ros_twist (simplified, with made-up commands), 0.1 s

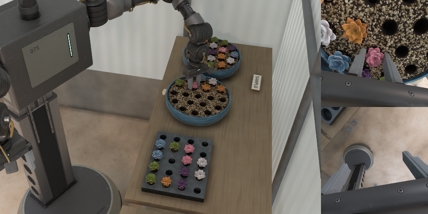R 481 -411 485, 0 0 -100, 0 -100 0, 110. L 353 579 83, 0 0 -100, -30 -95 0, 35. Base. Camera 1128 -640 1289, -45 57 -69, 77 64 2

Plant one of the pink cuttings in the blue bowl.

right_twist: {linear: {x: 0.000, y: 0.000, z: 0.000}, angular: {x: 0.00, y: 0.00, z: 0.00}}
right_gripper: {position: 0.110}
left_twist: {linear: {x: 0.000, y: 0.000, z: 0.000}, angular: {x: 0.00, y: 0.00, z: 0.00}}
left_gripper: {position: 0.046}
cmd_vel: {linear: {x: 0.000, y: 0.000}, angular: {z: 0.00}}
